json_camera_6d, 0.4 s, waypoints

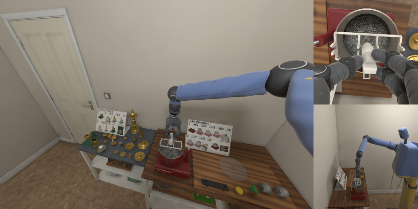R 119 238 802, 1 87 48, -97 -10 20, 10, tips 0 -15 176, 15 18 178, -15 16 177. Base. Camera 1760, 0 -87 -50
{"arm": {"position": [0.119, 0.238, 0.802], "rotation": [-0.226, 0.473, -0.852, -0.974, -0.102, 0.201], "gripper": 0.010, "thumb": [0.000, -0.015, 0.176], "index": [0.015, 0.018, 0.178], "middle": [-0.015, 0.016, 0.177]}, "base": [0.000, 0.000, 0.000]}

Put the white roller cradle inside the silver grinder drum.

{"arm": {"position": [0.122, 0.295, 0.835], "rotation": [-0.263, 0.469, -0.843, -0.965, -0.128, 0.230], "gripper": 0.000, "thumb": [0.000, -0.008, 0.173], "index": [0.015, 0.011, 0.175], "middle": [-0.015, 0.012, 0.176]}, "base": [0.000, 0.000, 0.000]}
